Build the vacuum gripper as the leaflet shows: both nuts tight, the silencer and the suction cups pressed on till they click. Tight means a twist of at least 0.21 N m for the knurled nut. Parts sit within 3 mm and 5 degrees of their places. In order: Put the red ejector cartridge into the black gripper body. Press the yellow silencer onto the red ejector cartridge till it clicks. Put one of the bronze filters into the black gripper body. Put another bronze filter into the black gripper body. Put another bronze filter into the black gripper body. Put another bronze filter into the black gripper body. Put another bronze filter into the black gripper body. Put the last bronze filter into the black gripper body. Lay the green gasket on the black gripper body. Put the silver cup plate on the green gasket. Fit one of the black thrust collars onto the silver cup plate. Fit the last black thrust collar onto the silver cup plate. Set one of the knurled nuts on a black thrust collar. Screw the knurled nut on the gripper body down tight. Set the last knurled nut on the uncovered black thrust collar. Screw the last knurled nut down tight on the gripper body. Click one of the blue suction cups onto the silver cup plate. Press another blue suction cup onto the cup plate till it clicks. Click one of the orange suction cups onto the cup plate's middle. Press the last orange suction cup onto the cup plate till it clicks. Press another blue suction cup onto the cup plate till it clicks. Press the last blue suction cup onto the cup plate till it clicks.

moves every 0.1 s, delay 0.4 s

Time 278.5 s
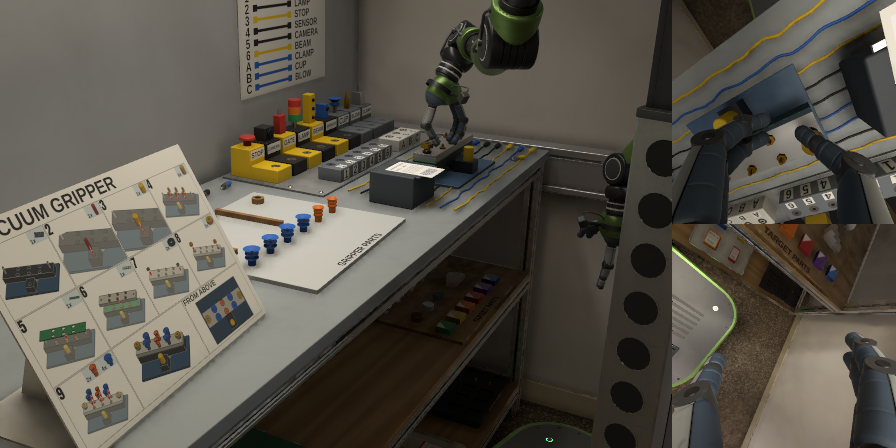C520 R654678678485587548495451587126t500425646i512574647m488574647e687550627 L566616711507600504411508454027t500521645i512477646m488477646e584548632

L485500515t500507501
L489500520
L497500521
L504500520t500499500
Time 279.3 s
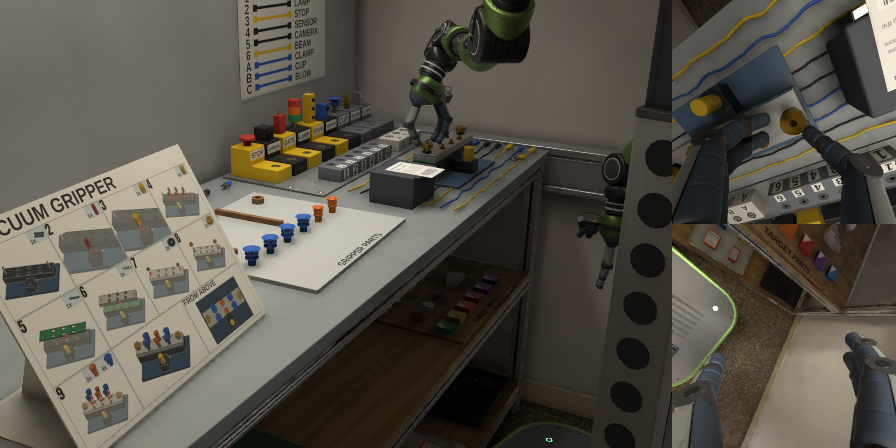C520 R654678679485587547495451587126t500425646i512574647m488574647e687550627 L557616715507600503411508454035t500530646i512477646m488477646e580546635

Lt500493499
Lt500494499
hold
L501500497
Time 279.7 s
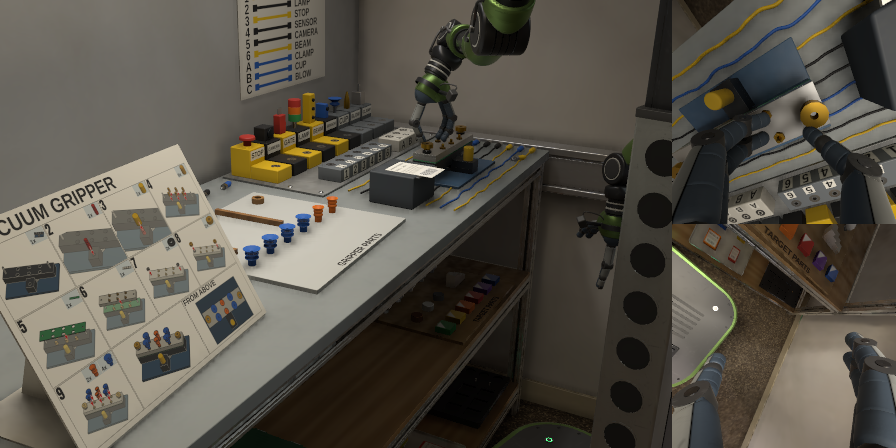C520 R654678679485587547495451587126t500425646i512574647m488574647e687550627 L561616719507600504411508455035t500529646i512477646m488477646e581543640

hold
L501500497
L505500495t500500499
L511500492
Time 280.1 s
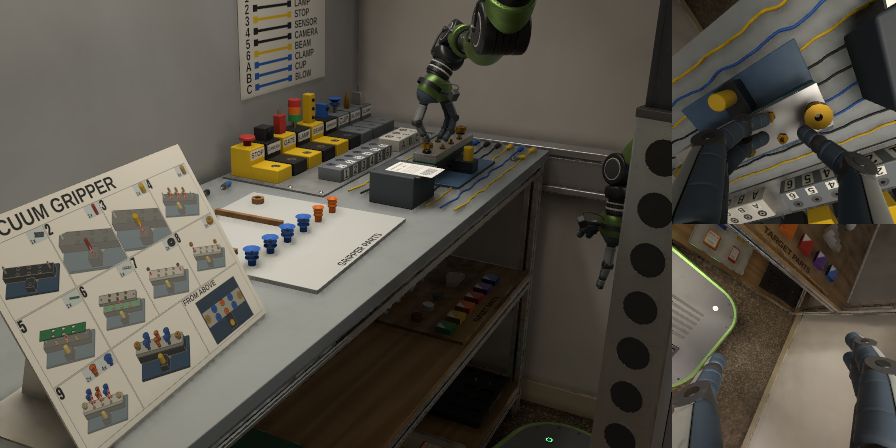C520 R654678679485587547495451587126t500425646i512574647m488574647e687550627 L562616719507600504411508455029t500523645i512477646m488477646e582543640

L514500487t500501500
L513500482
L507500478t500503501
L501500477t500504501
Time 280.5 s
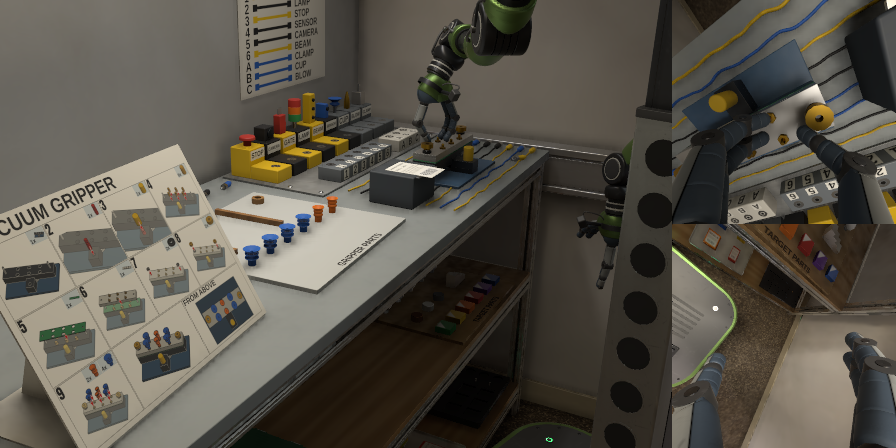C520 R654678679485587547495451587126t500425646i512574647m488574647e687550627 L563616719507600504411508455028t500522645i512477646m488477646e582543640

L494501479t500505501
L489500483t500506501
L484500488t500507502
L480500495t500508502
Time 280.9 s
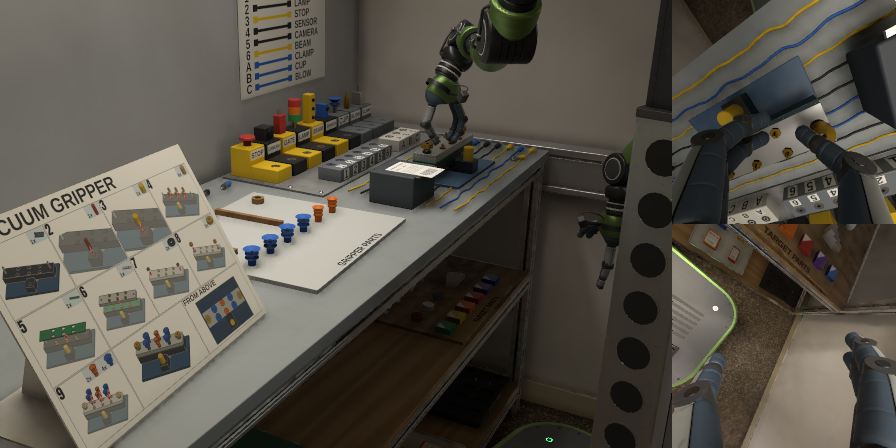C520 R654678679485587547495451587126t500425646i512574647m488574647e687550627 L567616714507600504411508455027t500521644i512477646m488477646e584546635

L479500502t500508502
L481500509t500508501
L486500515t500505501
L491500519
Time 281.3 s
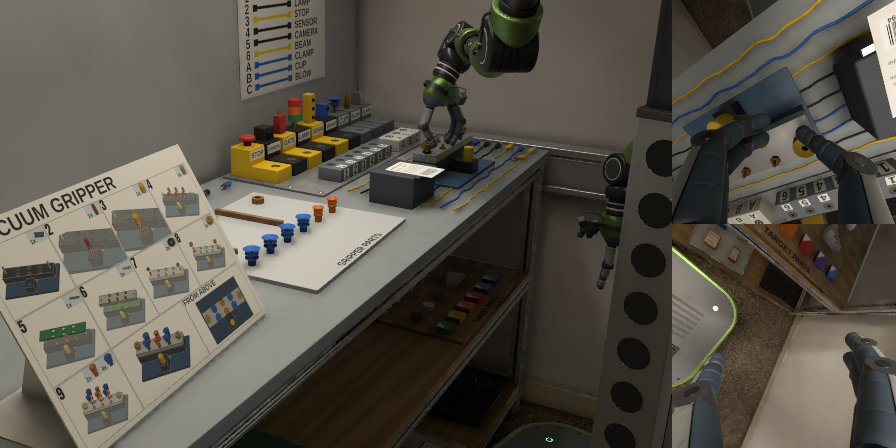C520 R654678678485587547495451587126t500425646i512574647m488574647e687550627 L564616709507600504411508455028t500522645i512477646m488477646e583549630

L498499520t500498500
L504499517t500495499
L511499513t500494499
L515499508t500494499
